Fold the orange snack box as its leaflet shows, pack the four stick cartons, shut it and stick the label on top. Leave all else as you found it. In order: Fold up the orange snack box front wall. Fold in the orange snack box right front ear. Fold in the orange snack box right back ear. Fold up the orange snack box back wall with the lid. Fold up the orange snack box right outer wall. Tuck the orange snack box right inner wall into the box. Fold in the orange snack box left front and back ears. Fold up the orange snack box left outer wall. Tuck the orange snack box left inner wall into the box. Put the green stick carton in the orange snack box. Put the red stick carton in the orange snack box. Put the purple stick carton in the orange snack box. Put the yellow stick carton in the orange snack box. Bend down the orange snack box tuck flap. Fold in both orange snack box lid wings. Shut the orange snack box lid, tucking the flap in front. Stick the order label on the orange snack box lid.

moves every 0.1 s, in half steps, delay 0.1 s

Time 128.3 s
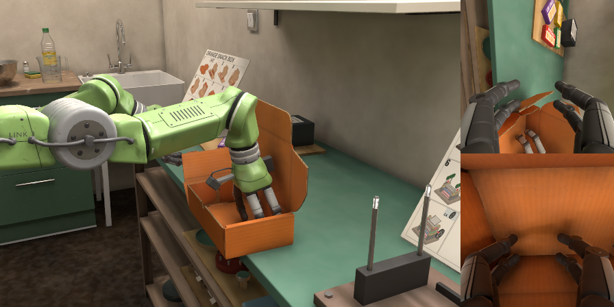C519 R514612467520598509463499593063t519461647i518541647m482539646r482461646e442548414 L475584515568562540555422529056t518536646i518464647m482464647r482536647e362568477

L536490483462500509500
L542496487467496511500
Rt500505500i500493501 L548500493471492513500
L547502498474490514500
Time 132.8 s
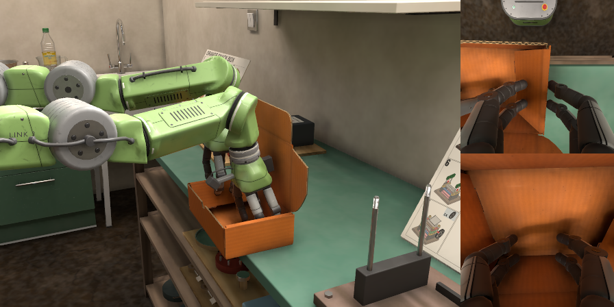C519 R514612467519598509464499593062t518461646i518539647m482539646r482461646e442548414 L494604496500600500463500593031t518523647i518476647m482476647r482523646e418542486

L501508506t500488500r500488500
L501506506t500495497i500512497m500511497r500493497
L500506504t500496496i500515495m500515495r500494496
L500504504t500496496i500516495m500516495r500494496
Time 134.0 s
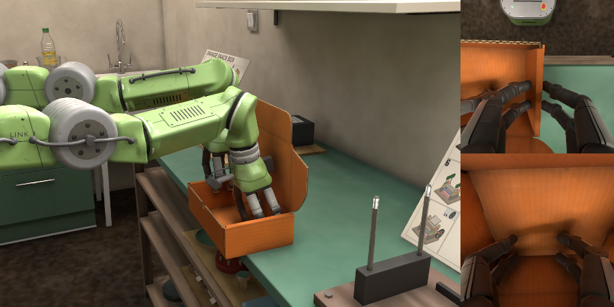C519 R514612467519598509464499593062t518461646i518539646m482539646r482461646e442547414 L493605498500600500463500593013t518513644i518484645m482484644r482512644e417543486

Rt501504501 Lt500492496i500516493m500515493r500487494
L501498502497500499500t500491496i500517493m500516493r500486494
Ri500488500 L501496502489500496500t500490496i500518492m500518492r500485493
L502494504484500494500t500490495i500519491m500519492r500484492
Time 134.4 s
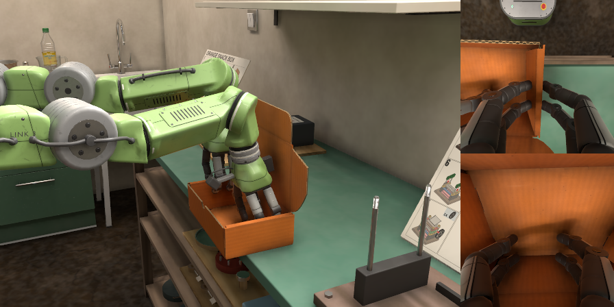C519 R514612467520598508464499593062t519461647i518540646m482539646r482461646e442547414 L493605498501600499463502593012t518512644i518485645m482485644r482512644e417543487

L502494504481500493500t500489495i500520491m500520491r500482492
L502494504483500492500t500488494i500521489m500521490r500482491
Rt500504500 L502492504483500492500i500523489m500522489r500481491
L501492502486500493500t500487494i500524488m500524488r500480490
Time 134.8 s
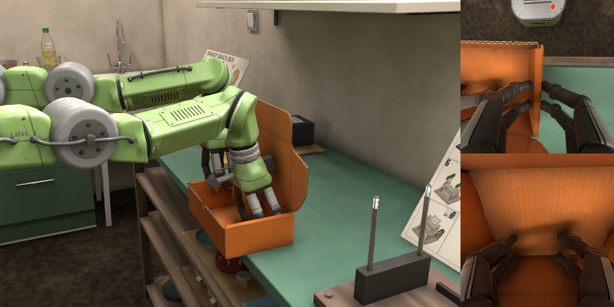C519 R514612467520598508463500593062t519461647i518539646m482539646r482461646e442547415 L493605498505599487464514592010t518511644i518485645m482485645r482511643e415544490

L501492502491500495500i500525487m500525487
Lt500486493i500526486m500526486r500479489
L503492501497502499500t500485492i500527485m500527485r500477488
hold
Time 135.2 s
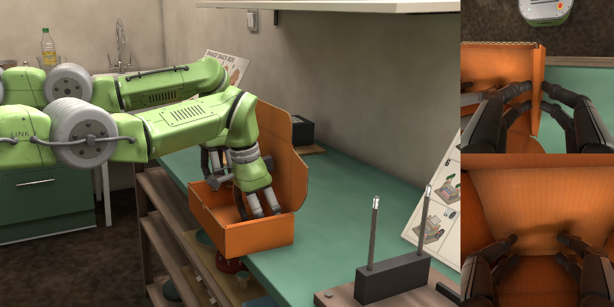C519 R514612467519598508464500593062t519461647i518539646m482539646r482461646e442547414 L493605499507598481464520591010t518511644i518486645m482486645r482511643e414544491

Ri500488501 L503492501499500498500t500484492i500529484m500528484r500475487
Lt500483491i500530482m500529482r500474485
Li500531481m500530482r500473485
Lt500482490i500532480m500531481r500473484
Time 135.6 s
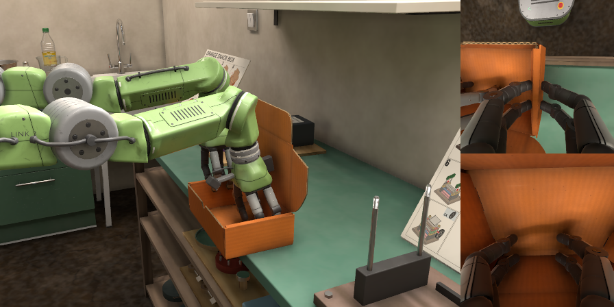C519 R514612467519598508464499593062t519461647i518539647m482539646r482461646e442547414 L493605499508598481464521591009t518511644i518486645m482486644r482511643e414544491

hold
Li500530482
Rt499504500 Li500526484m500526484r500473484
hold
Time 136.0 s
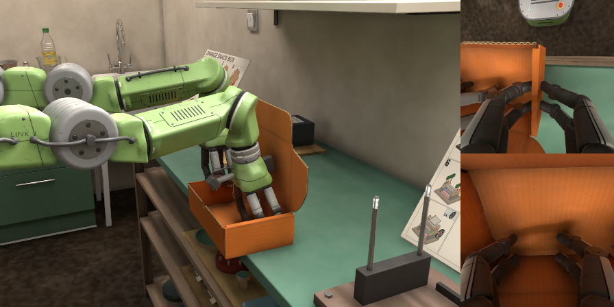C519 R514612467519598508464499593062t519461647i518539647m482539646r482461646e442547414 L493605499508598481464521591004t518510643i518490643m482490643r482510643e414544491

hold
Rt500504500i500488500 L500492500497500499500
L500492500495500498500
L500492500492500497500
L501492502489500496500
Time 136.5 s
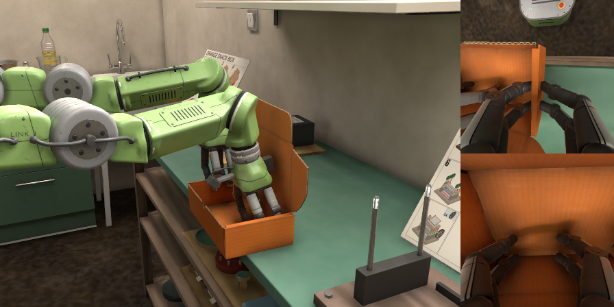C519 R514612467519598509464499593062t518461647i518539646m482539646r482461646e442547414 L493605499509597479464523591004t518510643i518490643m482490643r482510643e413544491

L501492502489500496500
L500492500492500497500
L500492500
Rt500505500
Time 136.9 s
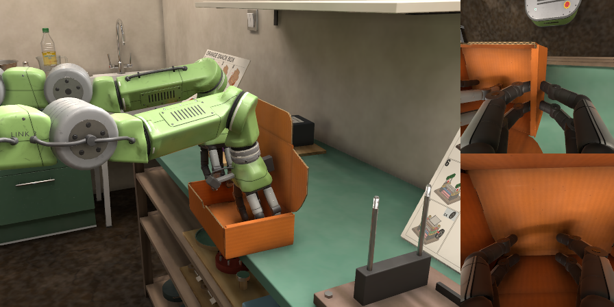C519 R514612467519598509464499593062t518461647i518539646m482539646r482461646e442547414 L493605499511596474465528589004t518510643i518490643m482490643r482510643e413544492

hold
hold
L502492499505500502500
L501494497516500506500
L501494497524500509500
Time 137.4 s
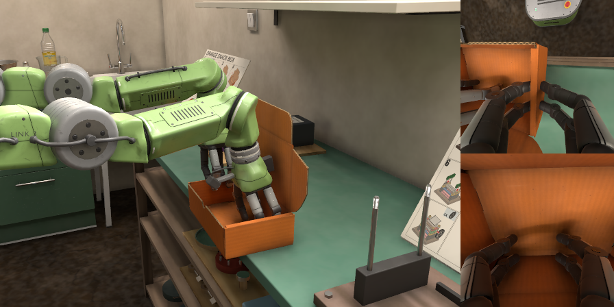C519 R514612467519598509464499593062t518461647i518539646m482539646r482461646e442547414 L493605499510597477464525590004t518510643i518490643m482490643r482510643e413544491

L501496497527500510500
L501496497525500511500
L501496497525500511500
L501496497519500507500
